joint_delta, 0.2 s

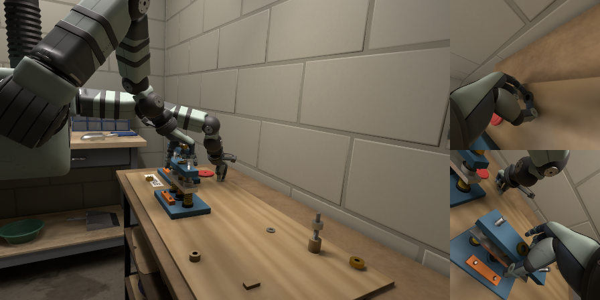R joints 147 -7 51 123 46 2 32, 429 -3 142, 0 -2 -100, 100 -1 0, 53, tips 13 -6 104, 13 84 105, 5 36 62, -8 34 56. L joints 91 0 61 35 69 13 -6, 667 176 8, 0 1 -100, -71 -71 -1, 10, tips 14 -23 91, 15 -54 92, 5 -38 54, -8 -35 48. Torso joints 737. Base. Camera 146 -787 353, 47 86 -19, 88 -47 6

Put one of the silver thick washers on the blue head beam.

R501500501501500500501499t500500500i500500500m500500501r500500500 L515506505517512500505490t501496499i501505498m500500500r500500500 B500500500
